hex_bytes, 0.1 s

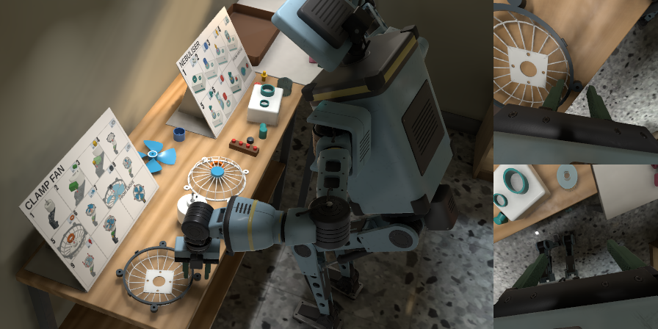R 371 1077 1729, 0 100 0, 50 0 87, 110. L -32 1256 916, 0 100 0, 100 0 0, 43. Base. Camera 1303, 5 68 73, 100 -8 0

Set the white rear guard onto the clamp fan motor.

8008008008008008000007FF7F88118008008009C7800800800
